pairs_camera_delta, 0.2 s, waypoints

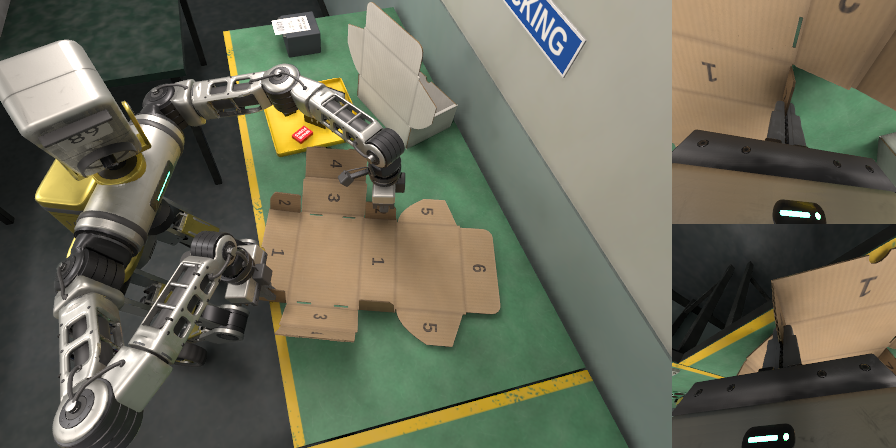R -141 148 869, 34 50 80, 9 -86 50, 2. L 115 -43 971, 10 51 86, 9 -86 50, 2. Base. Camera 881, 1 -50 -86

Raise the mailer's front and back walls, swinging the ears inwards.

R: position x=+15 y=-3 z=-5 rotation rx=+1.0 ry=-12.9 rz=+7.6 grip=-2 | L: position x=-12 y=-4 z=-4 rotation rx=-1.0 ry=+8.6 rz=-5.1 grip=-2
